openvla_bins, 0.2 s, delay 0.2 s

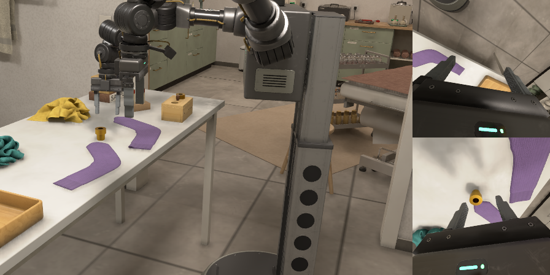R -365 -98 1685, -4 99 15, 100 5 -2, 63. L -176 -79 1126, -5 94 34, -7 34 -94, 110. Base. Camera 601, 5 -94 -34

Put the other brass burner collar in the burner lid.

126 133 128 127 129 129 146 128 128 128 128 128 128 255 128 128 128
